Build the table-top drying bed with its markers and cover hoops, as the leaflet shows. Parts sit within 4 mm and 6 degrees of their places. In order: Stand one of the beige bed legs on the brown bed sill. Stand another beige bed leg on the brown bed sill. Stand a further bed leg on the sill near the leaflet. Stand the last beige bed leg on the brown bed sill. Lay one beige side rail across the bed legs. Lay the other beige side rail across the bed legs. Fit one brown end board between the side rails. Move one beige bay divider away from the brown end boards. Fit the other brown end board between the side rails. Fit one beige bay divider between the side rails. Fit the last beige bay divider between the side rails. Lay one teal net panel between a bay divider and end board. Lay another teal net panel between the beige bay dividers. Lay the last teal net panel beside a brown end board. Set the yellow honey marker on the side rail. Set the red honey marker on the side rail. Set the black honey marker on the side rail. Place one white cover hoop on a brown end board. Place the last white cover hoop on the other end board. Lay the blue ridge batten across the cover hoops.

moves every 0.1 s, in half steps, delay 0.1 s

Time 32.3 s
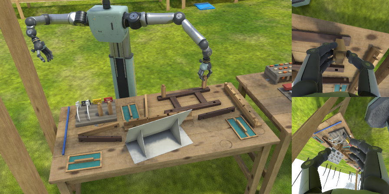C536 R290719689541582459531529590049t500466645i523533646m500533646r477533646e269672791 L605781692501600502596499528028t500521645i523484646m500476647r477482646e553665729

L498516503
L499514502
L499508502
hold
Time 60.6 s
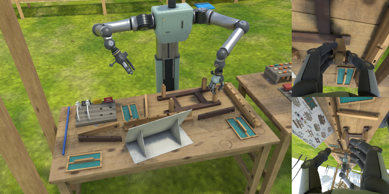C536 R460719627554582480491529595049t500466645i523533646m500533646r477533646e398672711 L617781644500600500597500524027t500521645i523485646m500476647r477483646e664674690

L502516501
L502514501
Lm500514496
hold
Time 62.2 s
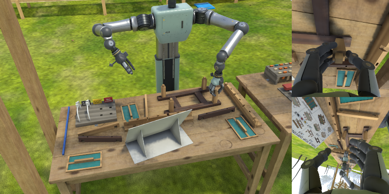C536 R460719627554582480491529595049t500466645i523533646m500533646r477533646e398672711 L617785644500600500597500524033t500523645i523483646m500472648r477481646e663677689

L500446503i500487500m500495499r500488500
L503440502m500499499
Re501498496 L513450499i500500501m500502500r500501500e507470507
L528464498t500501500i500503501m500504501e512476511
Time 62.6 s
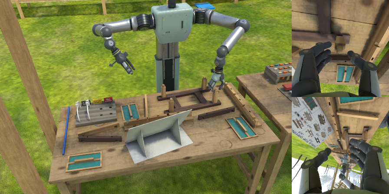C536 R460719627554582480491529595049t500466645i523533646m500533646r477533646e398672711 L617775644500600500597500524045t500529645i523468646m500466646r477468646e665672691

L559486493502502501500i500504501m500505501r500504501e518486520
L588504486502504501500i500503500m500504500r500503500
L613514482500504500500
L621518480500504500500r500501500
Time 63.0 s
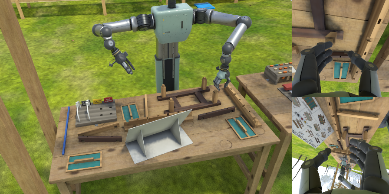C536 R460719627554582480491529595049t500466645i523533646m500533646r477533646e398673711 L629771642499600501597500522041t500529645i523471647m500471647r477471647e669668695

L623520482500506500500
L615524483498506499500
L588540486498504499500
L557556492e489524485
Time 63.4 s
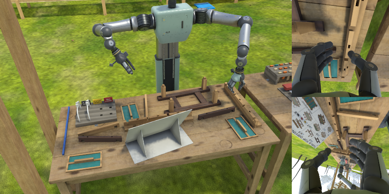C536 R460719628554582480491529595049t500466645i523533646m500533646r477533646e398673711 L655776637499600501598501519040t500529645i523472647m500472647r477472647e673670700

L527552497e487522484
L508534499e490518486
L500518503e494512491
hold
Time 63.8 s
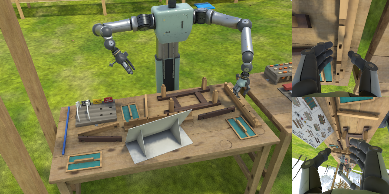C536 R460719627554582480491529595049t500466645i523533646m500533646r477533646e398673711 L663787635499600501598500518040t500529645i523472647m500472647r477472647e671675698

hold
hold
hold
L500516500
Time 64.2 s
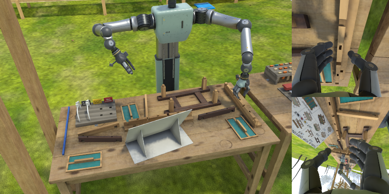C536 R460719628554582480491529595049t500466645i523533646m500533646r477533646e398673711 L662787636500600501598500518040t500529645i523472647m500472647r477472647e671675698

L500534500498502499500
L502546501
L502546501t500498500i500502500m500502500r500502500
L500538503t500494500i500506500m500505500r500506500
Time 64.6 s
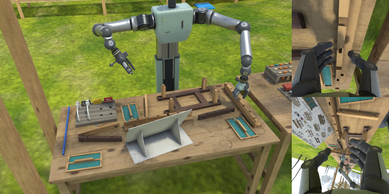C536 R460719627554582480491529595049t500466645i523533646m500533646r477533646e398672711 L663795635500600500599500517040t500529645i523472647m500472647r477472647e669679696

L499526502t500491500i500509500m500508500r500509500
L500512503t500489500i500511500m500511500r500511500
Lt500489500i500511500m500512500r500511500
Lt500495498i500503499m500502499r500503499
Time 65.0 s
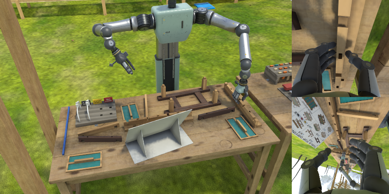C536 R460719627554582480491529595049t500466645i523533646m500533646r477533646e398673711 L662800635500600500599500517022t500521645i523481647m500481647r477482647e667683695

Lt500487495i500506498m500505498r500506498
L502498501t500477488i500512495m500510495r500512495
Lt500472485i500516493m500515494r500516493
hold
Lt500473485i500517493m500515494r500517493
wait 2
Lm500515495
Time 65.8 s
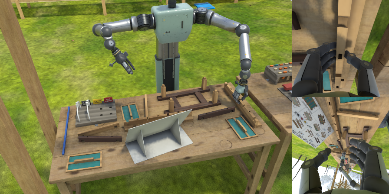C536 R460719627554582480491529595049t500466645i523533646m500533646r477533646e398673711 L663800635500600500599500517014t500516644i523484646m500484646r477484646e667683695

hold
L499494502
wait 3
L499480502
L499462502
L499442502
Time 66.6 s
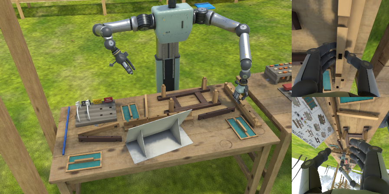C536 R460719627554582480491529595049t500466645i523533646m500533646r477533646e398673711 L662799635500600500599500517014t500516644i523484646m500484646r477484646e668682695

L499420504
L494398505500502500500e517444517
L483390510500506500500e516438519
L458396522500516500500
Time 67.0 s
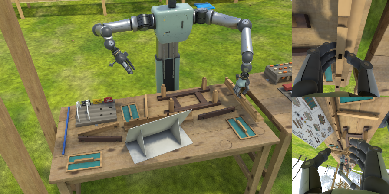C536 R460719627554582480491529595049t500466645i523533646m500533646r477533646e398673711 L662783635500600500599500517014t500516644i523484646m500484646r477484646e672673699

L432408538502528501500
L411430547503538500500
L398446551501542498500
L393460554500544500500
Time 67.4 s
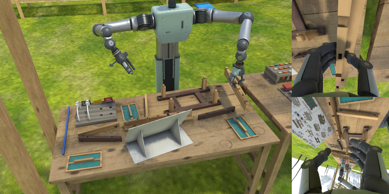C536 R460719628554582480491529595049t500466645i523533646m500533646r477533646e398673711 L649764642500600500600500498014t500516644i523484646m500484646r477485646e675664705

L390466555502546501500e490476486
L389470556502546501500e478462472
L390470555500546500500e470464462
L390470555500546500500e465470456
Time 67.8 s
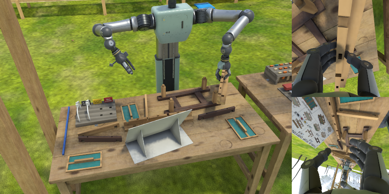C536 R460719627554582480491529595049t500466645i523533646m500533646r477533646e398673711 L625757654500600500593500464014t500516644i523484646m500484646r477484646e673658703

L390470555502544501500e454468448
L392470556502544501500e440452443
L393468554500546500500e431452439
L392468556500546500500e426464438
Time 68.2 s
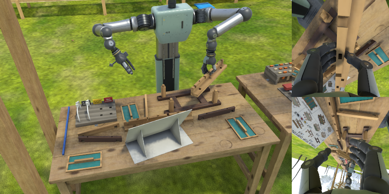C536 R460719627554582480491529595049t500466645i523533646m500533646r477533646e398673711 L602751665500600500576500435014t500516644i523484646m500484646r477484646e664650692

L391470558502546501500e416472438
L392470556502546501500e402472441
L393474554500544500500e394476442
L405498548500540500500e393496447
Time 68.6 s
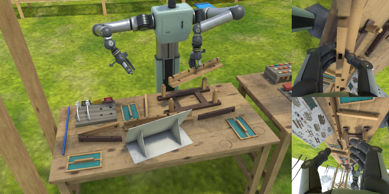C536 R460719627554582480491529595049t500466645i523533646m500533646r477533646e398673711 L578745677500600500549500413014t500516644i523484646m500484646r477484646e644643678

L421526542500534500500e400518451
L448552529500522503500e425536464
L474564516500512503500e454550475
L493552507
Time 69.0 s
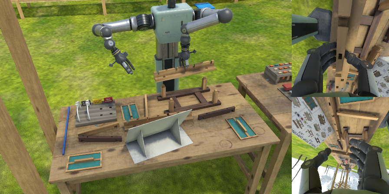C536 R459720627554582480491529595049t500466645i523533646m500533646r477533646e398672711 L560751686500600500526500403014t500516644i523484646m500484646r477484646e623645668

L502534504
L503512502
L502500504498500499500
hold
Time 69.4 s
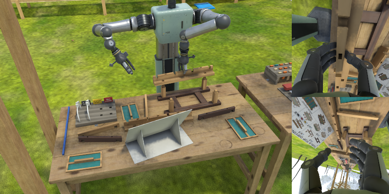C536 R460719627554582480491529595049t500466645i523533646m500533646r477533646e398673711 L559759687500600501524501403014t500516644i523484646m500484646r477484646e621653665

hold
hold
hold
hold
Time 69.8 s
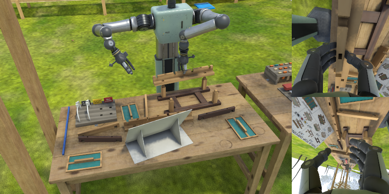C536 R460719627554582480491529595049t500466645i523533646m500533646r477533646e398673711 L559759687500600500524500403014t500516644i523484646m500484646r477484646e620653665

hold
hold
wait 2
L502498501t500474486
hold
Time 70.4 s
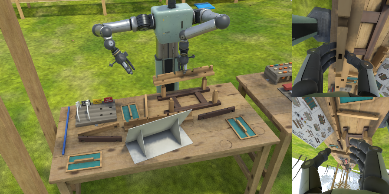C536 R460719627554582480491529595049t500466645i523533646m500533646r477533646e398673711 L559759687500600500524500403014t500516644i523484646m500484646r477484646e620653665

hold
L502496504
hold
L502500504499500502500
L505510506
L507516507500502503500
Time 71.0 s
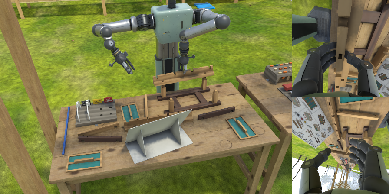C536 R460719627554582480491529595049t500466645i523533646m500533646r477533646e398673711 L559760687500600500524500403014t500516644i523484646m500484646r477484646e620653665

L507516505
L505512503
L503506500
hold
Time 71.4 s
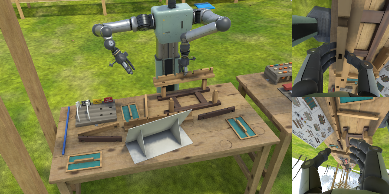C536 R460719627554582480491529595049t500466645i523533646m500533646r477533646e398673711 L560764687498600501523501403014t500516644i523484646m500484646r477484646e622657665

L502498504
L501498508
L501500508
L499500504
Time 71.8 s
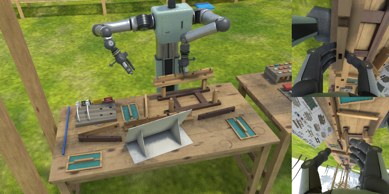C536 R460719627554582480491529595049t500466645i523533646m500533646r477533646e398673711 L560765688499600501523501403014t500516644i523484646m500484646r477484646e622658665

L497500500
L500500500
L503500502
L503502502
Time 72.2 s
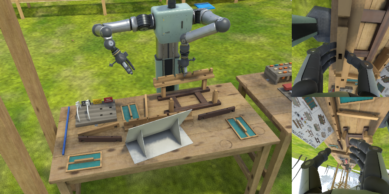C536 R460719627554582480491529595049t500466645i523533646m500533646r477533646e398673711 L560766688499600501523501403014t500516644i523484646m500484646r477484646e621658664

L503508502
L503510502
L502508501
L502506501
